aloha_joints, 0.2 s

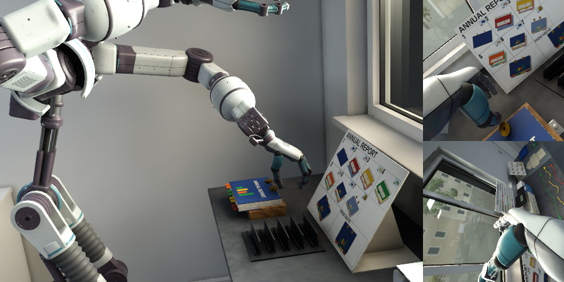R joints 33 102 10 133 -133 66 1, 626 -440 738, 95 30 -1, 27 -87 -41, 119, tips 21 -14 152, 30 130 154, 6 130 155. L joints 96 24 -107 94 38 -59 82, 742 -45 83, 0 0 -100, -99 16 0, 46, tips 21 -26 153, 34 -92 154, 9 -93 154. Torso joints 516. Base. Camera 396 -1630 740, 5 96 -28, 99 -9 -10
[1.680, 0.428, -1.864, 1.646, 0.657, -1.024, 1.435, 0.39, 0.021, -0.026, 0.153, 0.034, -0.092, 0.154, 0.009, -0.093, 0.154, 0.573, 1.776, 0.177, 2.320, -2.322, 1.155, 0.022, 1.00, 0.021, -0.014, 0.152, 0.030, 0.130, 0.154, 0.006, 0.130, 0.155, 0.516, 0.000, 0.000, 0.000]

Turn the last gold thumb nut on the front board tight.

[1.670, 0.391, -1.859, 1.656, 0.637, -1.063, 1.472, 0.40, 0.021, -0.025, 0.153, 0.034, -0.092, 0.154, 0.009, -0.093, 0.154, 0.573, 1.776, 0.177, 2.323, -2.322, 1.156, 0.023, 1.00, 0.021, -0.014, 0.152, 0.030, 0.130, 0.154, 0.006, 0.130, 0.155, 0.516, 0.000, 0.000, 0.000]
